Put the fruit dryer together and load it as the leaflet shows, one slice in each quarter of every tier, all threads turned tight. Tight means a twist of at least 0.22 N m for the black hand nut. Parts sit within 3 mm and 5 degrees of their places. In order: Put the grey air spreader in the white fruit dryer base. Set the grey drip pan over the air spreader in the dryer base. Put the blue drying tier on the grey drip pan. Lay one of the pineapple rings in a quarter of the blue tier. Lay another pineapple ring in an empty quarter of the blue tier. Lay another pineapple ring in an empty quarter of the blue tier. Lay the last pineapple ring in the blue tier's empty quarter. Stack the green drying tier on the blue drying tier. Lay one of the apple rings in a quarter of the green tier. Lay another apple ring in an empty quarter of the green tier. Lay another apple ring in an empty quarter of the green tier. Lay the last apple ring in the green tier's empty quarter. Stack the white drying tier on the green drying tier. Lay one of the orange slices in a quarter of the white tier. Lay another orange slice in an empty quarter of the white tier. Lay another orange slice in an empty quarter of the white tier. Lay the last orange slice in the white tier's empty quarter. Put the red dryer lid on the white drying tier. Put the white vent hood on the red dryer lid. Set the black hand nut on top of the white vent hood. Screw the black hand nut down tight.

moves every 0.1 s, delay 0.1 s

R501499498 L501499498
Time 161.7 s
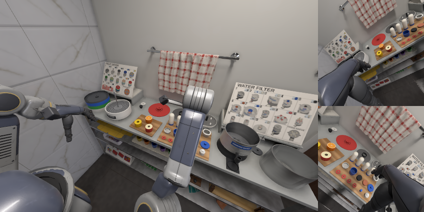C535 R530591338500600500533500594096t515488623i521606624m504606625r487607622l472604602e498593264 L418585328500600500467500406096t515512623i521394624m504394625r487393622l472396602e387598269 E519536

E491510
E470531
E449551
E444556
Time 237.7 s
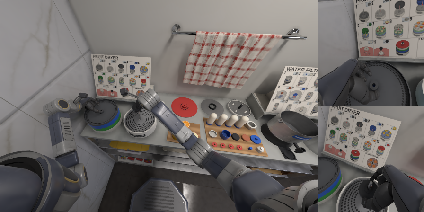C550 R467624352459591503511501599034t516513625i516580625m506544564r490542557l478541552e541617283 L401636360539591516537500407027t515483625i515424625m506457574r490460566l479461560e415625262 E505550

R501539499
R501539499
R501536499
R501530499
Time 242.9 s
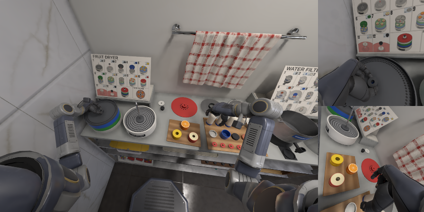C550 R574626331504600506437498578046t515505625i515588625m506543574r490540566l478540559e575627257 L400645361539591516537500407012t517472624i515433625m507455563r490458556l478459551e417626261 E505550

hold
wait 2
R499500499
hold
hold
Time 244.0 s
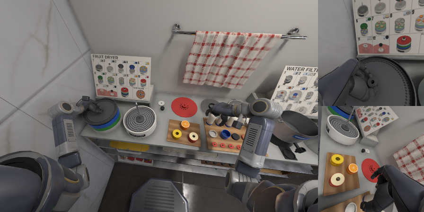C550 R574626331504600506437498578046t515505625i515588625m506543574r490540566l478540559e575627257 L401641361539591516537500407012t515472624i515433625m507455563r490458556l478459551e416626262 E505550

L506449498t502487496i502514496e480485513
L512450497t502485496i502516495
L521455496
L529460495
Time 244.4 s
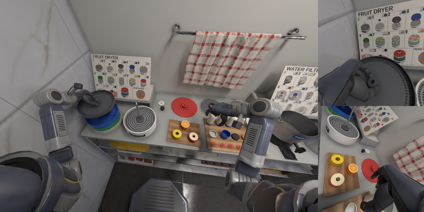C550 R573626331504600506437498578046t515505625i515588625m506543574r490540566l478540559e575627257 L403620360539591516537500407012t516472624i516433625m507455563r490457556l478459551e409620267 E505550

L537467494
L544476493
L548485492e505499510
L550492492e507501508
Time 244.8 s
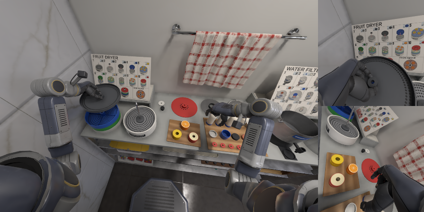C550 R573626331504600506437498578046t515505625i515588625m506543574r490540566l478540559e575627257 L419606358539591516537500407012t516472624i515434625m507455563r490457556l478459551e408618273 E505550

L550496492
L550499492
L550499492
L550499492
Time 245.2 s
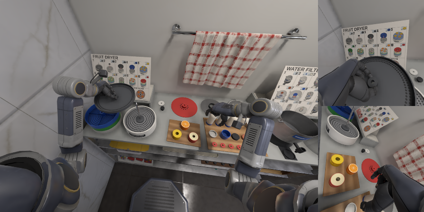C550 R573626331504600506437498578046t515505625i515588625m506543574r490540566l478540559e575627257 L441604355539591516537500407012t516472624i515434625m507455563r490457556l478459551e413619276 E505550

L547499492
L542500493e510497513
L529505495t503485496i502515496e507500505
L515509497e506504497
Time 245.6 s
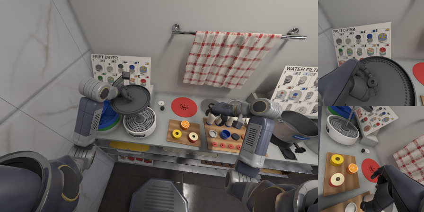C550 R573626331504600506437498578046t515505625i515588625m506543574r490540566l478540559e575627257 L461604352539591516537500407012t516472624i515434625m507455563r490457556l478459551e418619282 E505550

L505507498500501499500e503504496
hold
hold
hold
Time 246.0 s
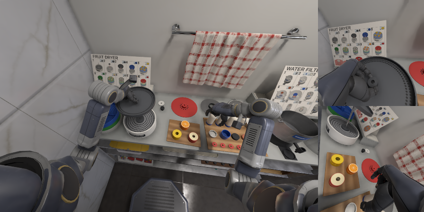C550 R573626331504600506437498578046t515505625i515588625m506543574r490540566l478540559e575627257 L466607351540590515536500407012t517472624i515434625m507455563r490457556l478459551e420620281 E505550

hold
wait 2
L498500499
hold
hold
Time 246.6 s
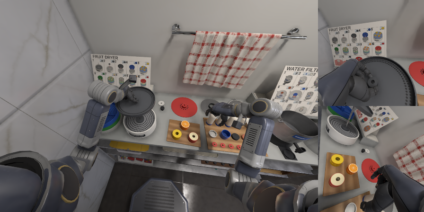C550 R573626331504600506437498578046t515505625i515588625m506543574r490540566l478540559e575627257 L465607351540590515536500407012t517472624i515434625m507455563r490457556l478459551e420620280 E505550

hold
L500505498500500501500
L500511498
L500513499
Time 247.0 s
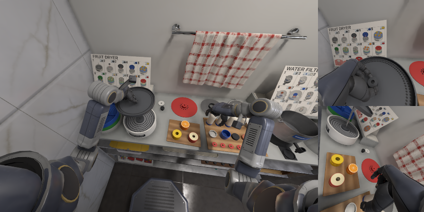C550 R573626331504600506437498578046t515505625i515588625m506543574r490540566l478540559e575627257 L465608351539591515536500407012t517472624i515433625m507455563r490457556l478459551e420621280 E505550

L499515499
L500521499
L500527499
L500534498
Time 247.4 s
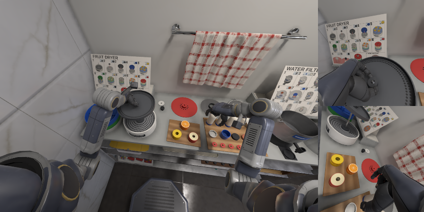C550 R573626331504600506437498578046t515505625i515588625m506543574r490540566l478540559e575627257 L465616351539591515536500407012t517472624i515433625m507455563r490457556l478459551e423625273 E505550

L499539498
L500541499
L500541499
L500538499
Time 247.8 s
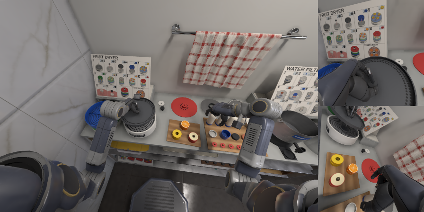C550 R573626331504600506437498578046t515505625i515588625m506543574r490540566l478540559e575627257 L465633351539591515536500407012t517472624i515434625m507455563r490457556l478459551e431631258 E505550

L499532499
L499523499
L500515498
L499507498
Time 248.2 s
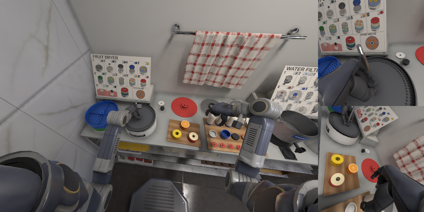C550 R573626331504600506437498578046t515505625i515588625m506543574r490540566l478540559e575627257 L465647351539591515536500407012t517472624i515434625m507455563r490457556l478459551e439634248 E505550

L499501499
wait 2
Lt500492498i501508498
Lt500501500i500501500
Lt500502500i500498500
Lt500502500i500497500
Lt500503500i500496500
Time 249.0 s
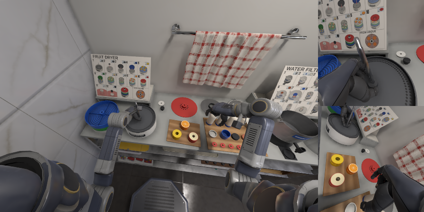C550 R573626331504600506437498578046t515505625i515588625m506543574r490540566l478540559e575627257 L465649351539591515536500407016t517474624i515432625m507455563r490457556l478459551e440634247 E505550

Lt500508500i500492500m500501503r500501502l500501501
Lt499507500m500500506r500500504l501503503
Lm500500506r500501504l501502505
Lt499502500i500499500m500500506r500503504
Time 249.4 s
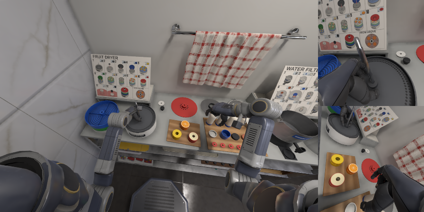C550 R573626331504600506437498578046t515505625i515588625m506543574r490540566l478540559e575627257 L465649351539591515536500407026t516481624i515424625m507456567r490457559l479461553e440634247 E505550

Lm500501505r500503504l500500502
L498495498t499501500m500501504r500501505l500499503
L494485497
L491479496r500500502l500500503
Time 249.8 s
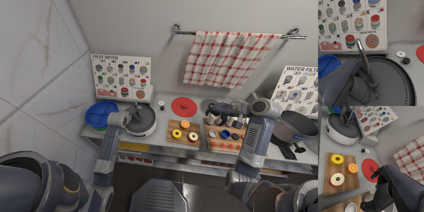C550 R573626331504600506437498578046t515505625i515588625m506543574r490540566l478540559e575627257 L465648351539591515536500407027t516482624i515424625m507457573r490460564l478461557e440634247 E505550

L490480496r500500501e489499507
L493485496
hold
L499498499
